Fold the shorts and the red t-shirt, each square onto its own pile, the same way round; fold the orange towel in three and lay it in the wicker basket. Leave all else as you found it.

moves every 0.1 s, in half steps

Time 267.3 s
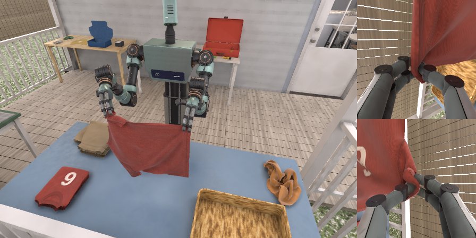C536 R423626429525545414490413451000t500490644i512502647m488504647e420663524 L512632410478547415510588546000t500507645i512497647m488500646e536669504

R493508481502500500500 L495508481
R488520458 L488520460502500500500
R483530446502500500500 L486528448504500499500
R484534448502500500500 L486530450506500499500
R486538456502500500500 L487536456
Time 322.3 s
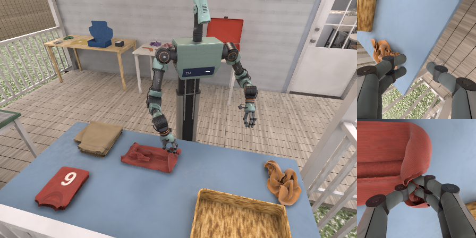C536 R493720461530595494593469481000t500490644i512502645m488501646e459680541 L622702506496580440482559579032t500525645i512476647m488476647e634669619

R450486514497500486500
R449488512497500486500
R447490512496500484500
R448492514496500484500
R448492514499500486500
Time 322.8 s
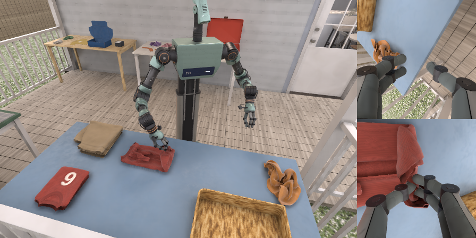C536 R479718464542590491589457482000t500490644i512502645m488501646e437673546 L622702506496580440482559579032t500525645i512476647m488476647e634669619

R447494512499500486500
R447496512497500486500
R450498514497500486500i500477486
R448498514497500486500
R449498512497500488500
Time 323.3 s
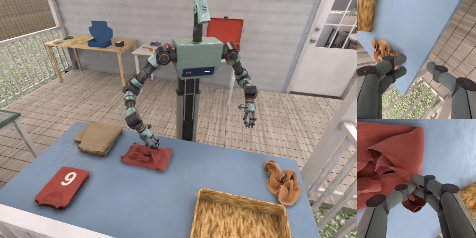C536 R466717467553584489583446483000t500490644i512502645m488501646e419661550 L622702506496580440482559579032t500525645i512476647m488476647e634669619

R447500512497500488500
R450502514498500490500
R448504514498500492500
R450504514498500492500
R450506514498500490500
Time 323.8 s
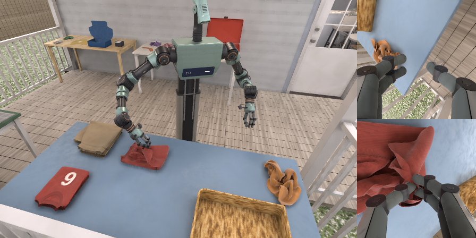C536 R453718470559580488578439484000t500490644i512501645m488501646e410650553 L621702506496580440482559579032t500525645i512476647m488476647e634669619

R449508512498500490500
R449510512498500492500
R452510513498500492500
R452512513499500494500
R452514513499500496500
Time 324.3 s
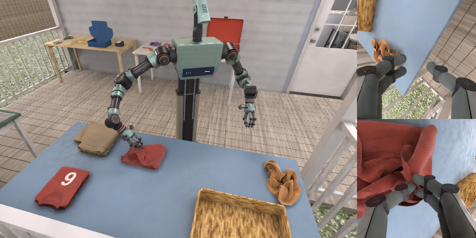C536 R439721473565575487573434485000t500490644i512501645m488501646e407646554 L621702506496580440482559579032t500525645i512476647m488476647e634669619

R454514513499500496500
R454518513499500496500
R454520513499500496500
R455522511
R459522510500500498500
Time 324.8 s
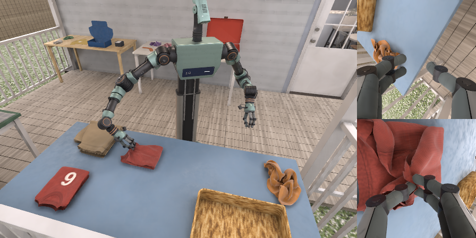C536 R427727475567573486571431485000t500490644i512501645m488501646e409649552 L621702506496580440482559579032t500525645i512476647m488476647e634669619

R475514508
hold
R500498502498500500500
R500496502
R500496502500500500500
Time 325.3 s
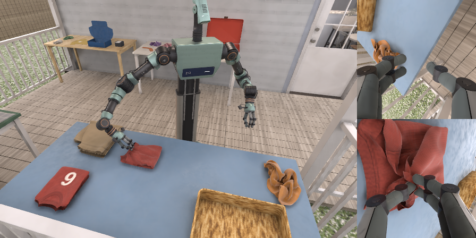C536 R425728476568572486571431486000t500490644i512501645m488501646e411650551 L621702506496580440482559579032t500525645i512476647m488476647e634669619

R500498502
hold
hold
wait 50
R495500503
R491504504
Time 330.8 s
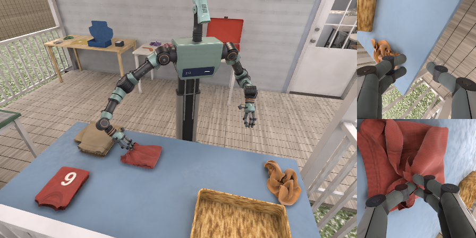C536 R424729476568572486571431485000t500490644i512501645m488501646e411651550 L621702506496580440482559579032t500525645i512476647m488476647e634669619

R489506505
R491506504
hold
R499500504
hold
hold
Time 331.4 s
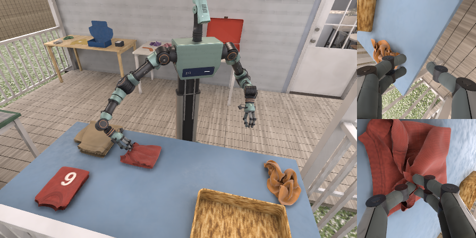C536 R423730477568572486571431485000t500490644i512501645m488501646e412652549 L621702506496580440482559579032t500525645i512476647m488476647e634669619

hold
hold
R500496502
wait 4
Rt500526484i500481489m500480488
Rt500508494i500499497m500499496
Rt500486500i500521501m500521500
Rt500478501i500528501m500528500
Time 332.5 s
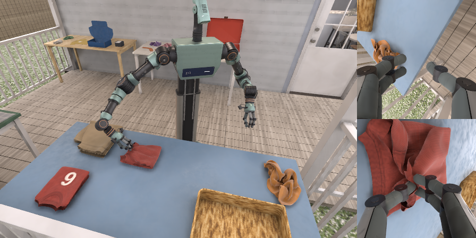C536 R423730476568572486571431485000t500490643i512505645m488505645e412651549 L621702506496580440482559579032t500525645i512476647m488476647e634669619

Rt500475502i500530501m500530501
Rt500486502i500516501m500517501
Ri500506500m500506500
Rt500500501
Rt500501500m500499500
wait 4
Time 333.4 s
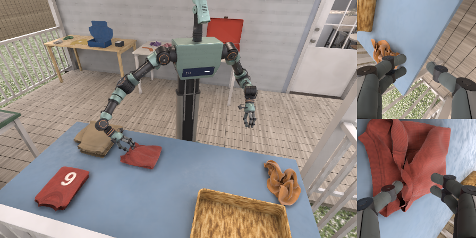C536 R423730476568572486571431485046t500468646i512531646m488530646e412651549 L621702506496580440482559579032t500525645i512476647m488476647e634669619

R484482504499500502500t500491500i500508500m500509500
R467468508497502505500t500483500i500517500m500517500
R459458510500502508500t500476500i500524500m500525500
R467458510502502508500t500474500i500526500m500526500
R491458504503500505500m500519500
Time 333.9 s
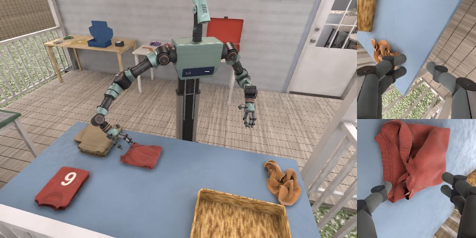C536 R416723478564575485574434485090t500446646i512553647m488553647e406643552 L621702506496580440482559579032t500525645i512476647m488476647e634669619

R515462501503496503500
R537472500506496501500
R549480499508498498500
R554488502512500499500i500501500
R555490506517504502500
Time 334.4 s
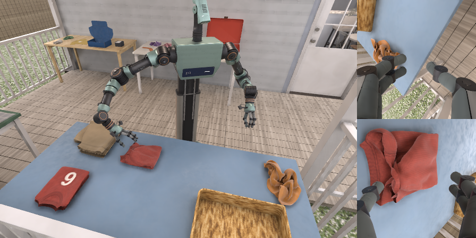C536 R424716477564577492575436482110t500436646i512563647m488563647e403637552 L621702506496580440482559579032t500525645i512476647m488476647e634669619

R555494507522508505500
R555496507525512509500
R549498507526516512500
R543500506525520517500
R534500504521522520500
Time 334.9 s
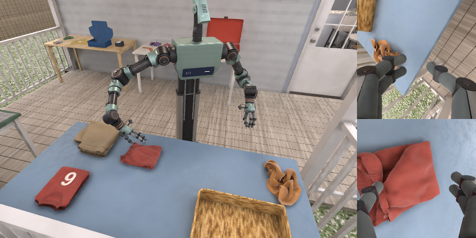C536 R437716479556583502577450460111t500435646i512563647m488563647e403638552 L621702506496580440482559579032t500525645i512476647m488476647e634669619

R527500502519524520500
R520498497515526519500
R515498494513528520500
R511498493511530520500
R506500490507530519500
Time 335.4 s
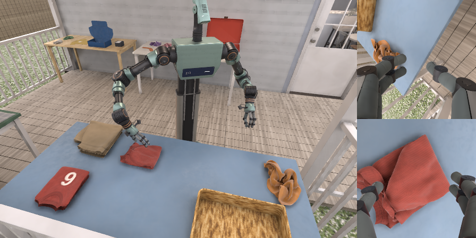C536 R442717478540592502571471436111t500435646i512563647m488563647e405641552 L621702506496580440482559579032t500525645i512476647m488476647e634669619

R502500489504530518500
R497500486502532518500
R494500485502532518500
R490502484502534516500
R490504486501534514500
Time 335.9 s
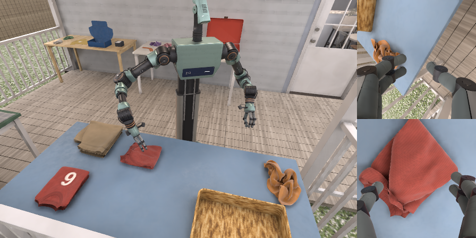C536 R440718473524597496553483417111t500435646i512563647m488563647e407645552 L621702506496580440482559579032t500525645i512476647m488476647e634669619

R493506487501534514500
R498508490501534514500
R503510493503534512500
R511510495504534509500
R518510498504534509500
